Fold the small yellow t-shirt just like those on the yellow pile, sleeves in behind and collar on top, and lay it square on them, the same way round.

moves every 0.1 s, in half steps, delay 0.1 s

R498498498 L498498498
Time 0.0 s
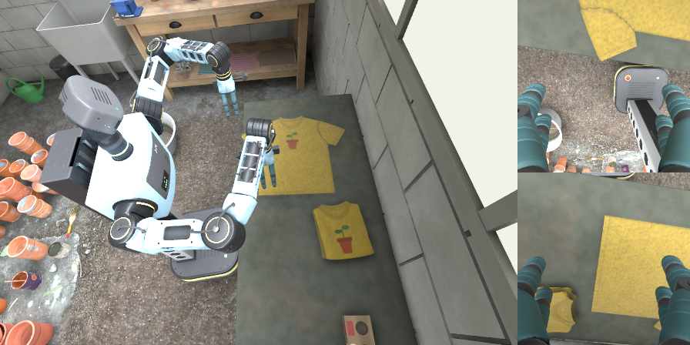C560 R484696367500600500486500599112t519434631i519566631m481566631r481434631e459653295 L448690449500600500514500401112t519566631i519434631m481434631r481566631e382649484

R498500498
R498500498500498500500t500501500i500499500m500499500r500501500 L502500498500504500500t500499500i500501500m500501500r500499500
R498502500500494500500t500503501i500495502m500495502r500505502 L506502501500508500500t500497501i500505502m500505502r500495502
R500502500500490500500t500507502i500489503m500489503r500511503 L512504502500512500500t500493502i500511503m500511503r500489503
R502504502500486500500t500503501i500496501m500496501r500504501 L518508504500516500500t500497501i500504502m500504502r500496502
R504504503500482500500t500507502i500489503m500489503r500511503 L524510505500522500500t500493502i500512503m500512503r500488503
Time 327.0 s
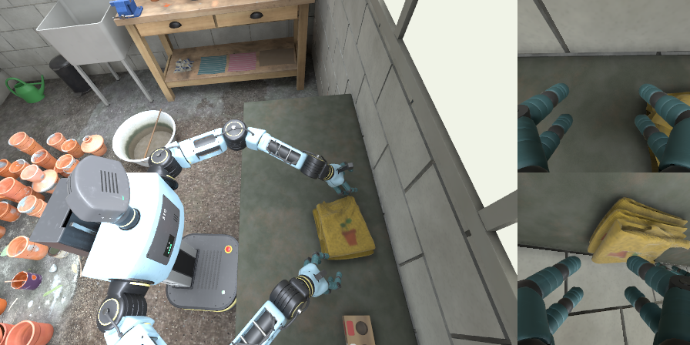C560 R530711282559569542450491586045t519470632i519531631m481531631r481469631e438673210 L563726367569572509504509400069t519543631i519458631m481458631r481543631e456680397

L494454511
L497458510
L497474508
L497486504
hold
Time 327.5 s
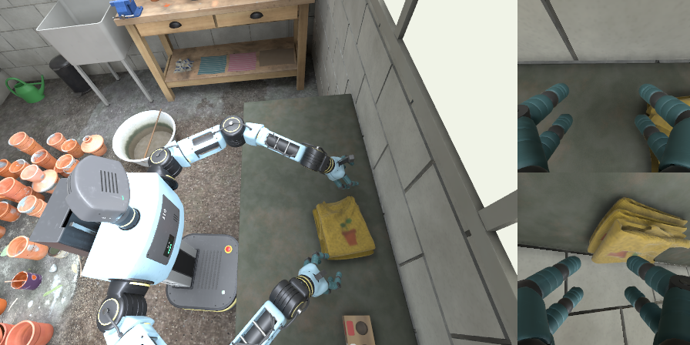C560 R530711282559569542450491586045t519470632i519531631m481531631r481469631e438673210 L563718369569572509503509400069t519543631i519458631m481458631r481543631e456678399

hold
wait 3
R498498500500502500500 L496498501
R498498502502504500500t500499500i500501500m500501500r500499500 Le503496496
R497500506502506502500 L495498505
R497500508503508504500t500498500i500502500m500502500r500498500 L493496505500502502500
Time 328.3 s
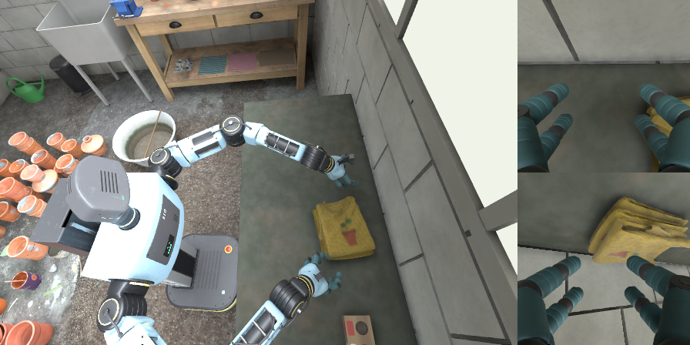C560 R530711282560569541451490587045t519469632i519531631m481531631r481469631e438672210 L563718369569572509504509400069t519543631i519458631m481458631r481543631e455677399

R497502510505512505500 L493496509
R498500512507516505500t500497500i500503500m500503500r500497500 L491494509500504502500
R498502516509520507500i500502500m500502500r500498500 L490494513500504502500
R497502520509524509500t500497500i500503500m500503500r500497500 L488494515500504502500
R497502524511526512500 L487494518498506502500
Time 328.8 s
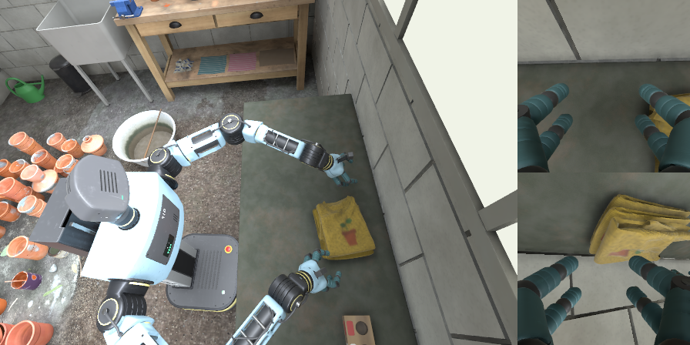C560 R530712285561570538461484591051t519466631i519533631m481533631r481467631e440671212 L561717371568573507501509400069t519543631i519458631m481458631r481543631e454677401

R499502526513530512500t500497500i500504500m500504500r500496500 L485492518498506502500
R499504526515532512500 L483490522497506504500
R498504528515534512500t500496500i500504500m500504500r500496500 L483490522499506504500
R498504528516536514500 L483490524499508504500
R496504530516536514500t500496500i500504500m500504500r500496500 L483492522499508504500
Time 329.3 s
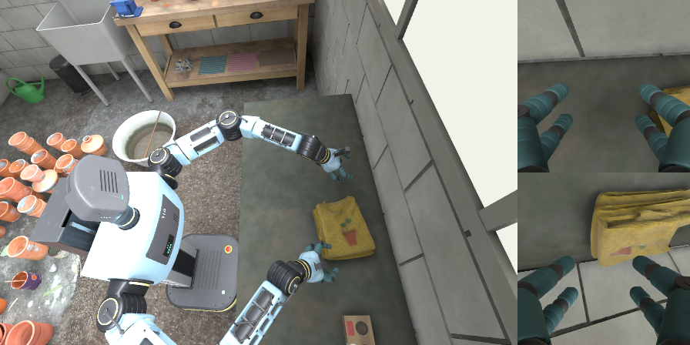C560 R530713290562572531485473595059t519462632i519537631m481538631r481463631e444670218 L558716375567574503497507400069t519543631i519458631m481458631r481543631e451677406

R496504530516536514500e519492539 L485490524497508504500
R498504528514536514500t500496500i500504500m500504500r500496500 L485490522497508504500
R498502528514536514500 L485490522497508504500e492494513
R498504528516536514500t500496500i500504500m500504500r500496500 L483490522499506504500
R498504528517536512500 L483490522499506504500
